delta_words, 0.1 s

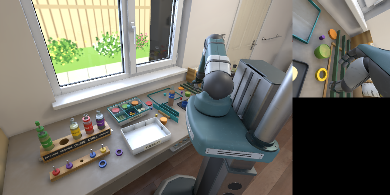R 463 649 1180, 29 96 2, -10 1 99, 54, tips 15 13 124, 21 81 125, 4 81 125. Base. Camera 1518, 1 53 85, 100 -2 0

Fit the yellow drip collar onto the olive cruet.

R right 3 down 23 away 1 tipaway 0 open 1t500500500i500501500
